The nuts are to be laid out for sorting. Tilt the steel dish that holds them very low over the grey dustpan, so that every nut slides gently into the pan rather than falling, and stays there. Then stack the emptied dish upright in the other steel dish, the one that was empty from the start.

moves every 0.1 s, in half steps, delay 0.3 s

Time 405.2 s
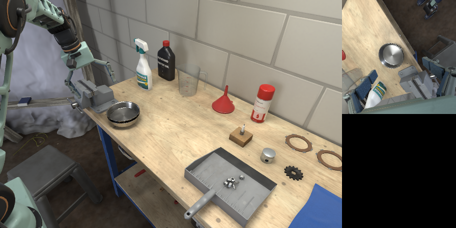C538 R429615437525596511411527462138e424520348

done
